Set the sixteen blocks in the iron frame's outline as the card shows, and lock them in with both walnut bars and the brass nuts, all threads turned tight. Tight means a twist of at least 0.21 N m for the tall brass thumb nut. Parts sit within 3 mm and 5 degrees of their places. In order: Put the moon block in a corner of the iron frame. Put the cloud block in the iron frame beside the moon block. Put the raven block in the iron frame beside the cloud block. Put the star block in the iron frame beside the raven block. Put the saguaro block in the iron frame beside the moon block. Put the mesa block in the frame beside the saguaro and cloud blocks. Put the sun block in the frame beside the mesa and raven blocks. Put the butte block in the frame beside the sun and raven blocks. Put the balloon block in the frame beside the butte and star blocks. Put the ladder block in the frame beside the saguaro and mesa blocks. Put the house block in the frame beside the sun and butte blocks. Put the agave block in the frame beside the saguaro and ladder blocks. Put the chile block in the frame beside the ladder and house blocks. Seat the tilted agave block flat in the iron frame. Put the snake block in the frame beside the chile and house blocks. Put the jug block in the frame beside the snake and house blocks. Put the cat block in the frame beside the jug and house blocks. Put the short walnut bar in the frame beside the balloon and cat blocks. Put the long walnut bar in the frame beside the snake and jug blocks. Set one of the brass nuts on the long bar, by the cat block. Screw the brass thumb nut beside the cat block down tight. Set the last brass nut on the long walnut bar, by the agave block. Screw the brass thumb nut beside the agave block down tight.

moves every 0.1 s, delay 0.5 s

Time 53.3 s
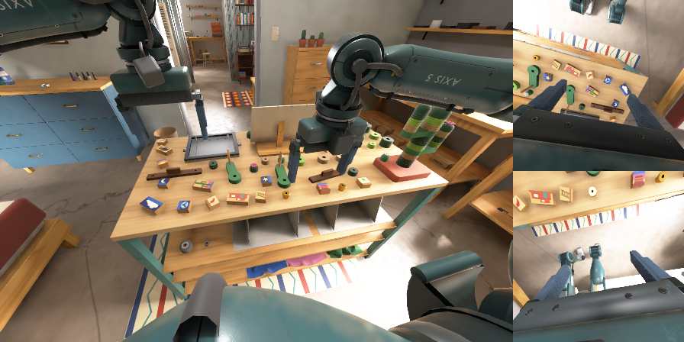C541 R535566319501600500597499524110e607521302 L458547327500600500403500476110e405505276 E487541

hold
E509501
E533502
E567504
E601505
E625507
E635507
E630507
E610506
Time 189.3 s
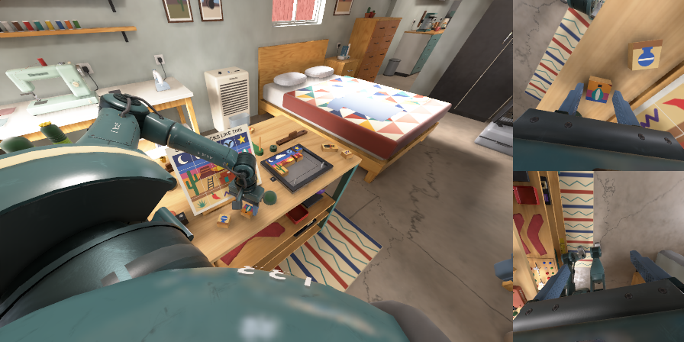C544 R595565256500600500578499437110e625520189 L493636338500600500412500547054e427545338 E539544

hold
hold
hold
hold
hold
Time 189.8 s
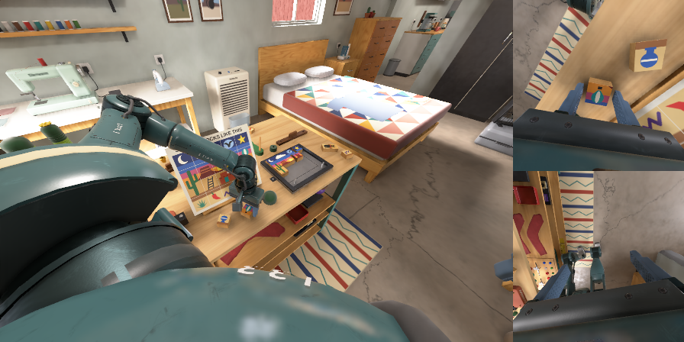C544 R595565256500600500578499437110e625520189 L493638338500600500412500547054e428545338 E539544

L500497500
L500492500
L500485500
L500478500
L500472501500499500500
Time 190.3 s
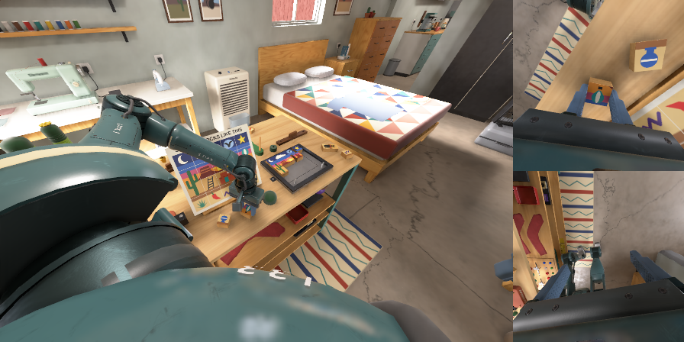C544 R595565256500600500578499437110e625520189 L493638338500600500412500547039e428545338 E539544

L500470502500498500500
L500468508500492500500
L499466517500483500500
L498465526500475500500
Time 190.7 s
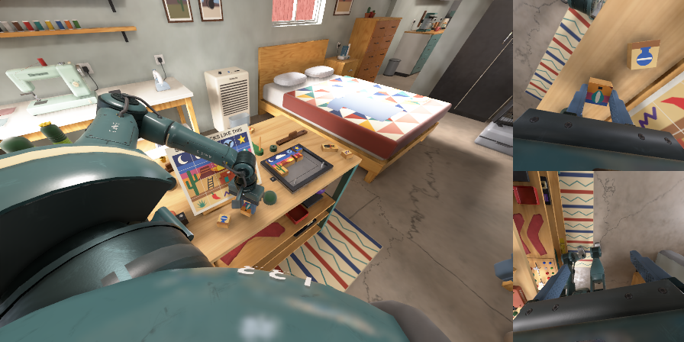C544 R595565256500600500578499437110e625520189 L493633338500600500412500547039e426544337 E539544

L497465531500469501500e497489497
L498471528500472501500
L499480520500480500500
L499490511500488500500
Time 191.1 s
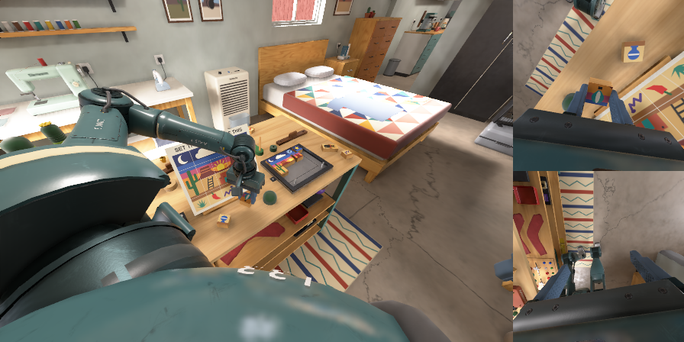C544 R595565256500600500578499437110e625520189 L493620341500600500408500539039e422541335 E539544

L500496505
hold
L500500500
hold
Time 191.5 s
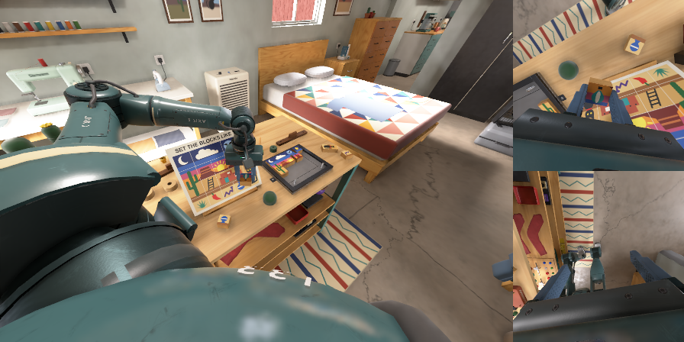C544 R595566256500600500578499437110e625521189 L492607352500600500400500500039e420538334 E539544

B503499500
B510497500
B521494500
B532492500
B541489500
